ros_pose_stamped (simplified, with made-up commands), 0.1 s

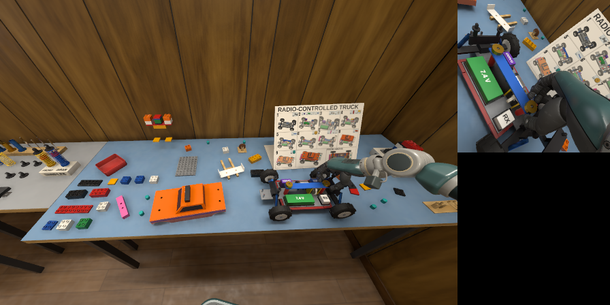R 544 -271 929, 2 2 -100, 70 71 3, 30, tips 15 25 124, 24 69 125, 6 69 126, -10 40 66, -21 39 60. Base. Camera 134 12 1394, 72 16 -67, 21 -98 0
pose: {position: {x: 0.5444, y: -0.2713, z: 0.9288}, orientation: {x: 0.378, y: 0.926, z: 0.014, w: 0.004}}
gripper: {position: 0.0295}
thumb: {thumb_x: 0.0148, thumb_y: 0.0248, thumb_z: 0.1242}
index: {index_x: 0.0238, index_y: 0.0692, index_z: 0.1248}
middle: {middle_x: 0.0061, middle_y: 0.0693, middle_z: 0.1256}
ring: {ring_x: -0.0097, ring_y: 0.0405, ring_z: 0.0660}
little: {little_x: -0.0210, little_y: 0.0390, little_z: 0.0595}
base: {forward: 0.0000, left: 0.0000, turn_left: 0.000}

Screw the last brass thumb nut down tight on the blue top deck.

pose: {position: {x: 0.5443, y: -0.2696, z: 0.9288}, orientation: {x: 0.329, y: 0.944, z: 0.016, w: 0.006}}
gripper: {position: 0.0294}
thumb: {thumb_x: 0.0146, thumb_y: 0.0245, thumb_z: 0.1242}
index: {index_x: 0.0240, index_y: 0.0699, index_z: 0.1248}
middle: {middle_x: 0.0058, middle_y: 0.0695, middle_z: 0.1256}
ring: {ring_x: -0.0098, ring_y: 0.0406, ring_z: 0.0653}
little: {little_x: -0.0207, little_y: 0.0389, little_z: 0.0596}
